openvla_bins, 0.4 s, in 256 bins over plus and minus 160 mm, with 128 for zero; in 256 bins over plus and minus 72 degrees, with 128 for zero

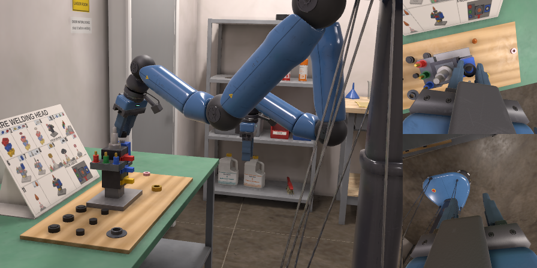R 164 76 1699, -3 98 21, 24 -19 95, 53. L -249 -9 1502, -35 84 42, 58 -16 80, 27. Base. Camera 1395, 3 -98 -21

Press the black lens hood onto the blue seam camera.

128 128 128 128 128 128 145 127 130 129 128 128 128 0 128 128 128
